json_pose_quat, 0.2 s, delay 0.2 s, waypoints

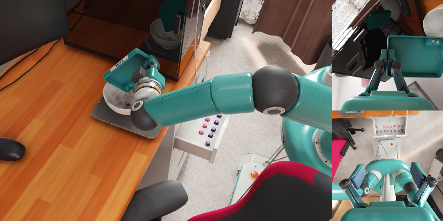R 438 -23 678, 0 0 -100, 0 -100 0, 96. L 628 183 443, 35 -92 -18, 61 37 -71, 2. Camera 346 884 1116, 20 -62 -76, -92 -38 7
{"right": {"position": [0.438, -0.023, 0.678], "rotation": [0.000, -1.000, 0.000, 0.001], "gripper": 0.096}, "left": {"position": [0.628, 0.183, 0.443], "rotation": [0.342, 0.157, 0.753, -0.540], "gripper": 0.002}}

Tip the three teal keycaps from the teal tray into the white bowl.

{"right": {"rotation": [0.000, -1.000, 0.000, 0.000]}, "left": {"position": [0.613, 0.193, 0.435], "rotation": [0.462, 0.098, 0.679, -0.562], "gripper": 0.000}}
